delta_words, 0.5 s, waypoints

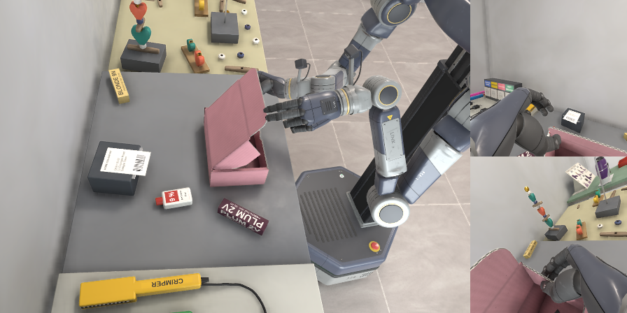R 88 756 780, -85 37 -38, -38 6 92, 0, tips 14 37 124, 23 50 125, 5 51 125, -10 43 56, -22 42 51. L 157 614 589, -75 61 25, 58 43 69, 43, tips 15 -18 124, 24 -76 125, 6 -76 126, -10 -41 66, -21 -39 60. Base. Camera 888, 8 80 59, 99 -10 0

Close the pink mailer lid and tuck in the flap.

R left 1 down 4 near 1 tipright 1t500518493i499492496m500492495r500500500l500500500 L left 28 up 26 away 58 tipnear 17 cw 13 tipright 3 close 1t500500500m500500500r500500500l499500499 B500500500
